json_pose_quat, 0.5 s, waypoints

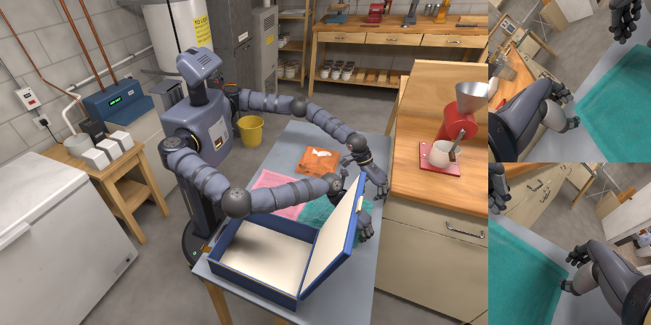R 723 -130 63, 2 0 -100, 99 -13 2, 38, tips 15 20 124, 21 73 126, 4 73 125, -13 74 122, -28 76 110. L 753 67 62, 2 0 -100, -92 39 -1, 38, tips 15 -20 124, 21 -73 126, 4 -73 125, -13 -74 122, -28 -76 110. Base. Camera 659 -750 854, -38 66 -64, 90 43 -9
{"right": {"position": [0.723, -0.130, 0.063], "rotation": [0.007, 0.750, 0.661, 0.006], "gripper": 0.038, "thumb": [0.015, 0.020, 0.124], "index": [0.021, 0.073, 0.126], "middle": [0.004, 0.073, 0.125], "ring": [-0.013, 0.074, 0.122], "little": [-0.028, 0.076, 0.110]}, "left": {"position": [0.753, 0.067, 0.062], "rotation": [0.007, -0.550, 0.835, -0.004], "gripper": 0.038, "thumb": [0.015, -0.020, 0.124], "index": [0.021, -0.073, 0.126], "middle": [0.004, -0.073, 0.125], "ring": [-0.013, -0.074, 0.122], "little": [-0.028, -0.076, 0.110]}, "base": [0.000, 0.000, 0.000]}

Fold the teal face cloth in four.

{"right": {"position": [0.718, -0.130, 0.018], "rotation": [0.007, 0.756, 0.655, 0.006], "gripper": 0.037, "index": [0.021, 0.072, 0.126], "middle": [0.004, 0.072, 0.125], "little": [-0.028, 0.075, 0.110]}, "left": {"position": [0.752, 0.062, 0.018], "rotation": [0.005, -0.565, 0.825, -0.007], "middle": [0.004, -0.074, 0.125], "little": [-0.027, -0.075, 0.110]}}
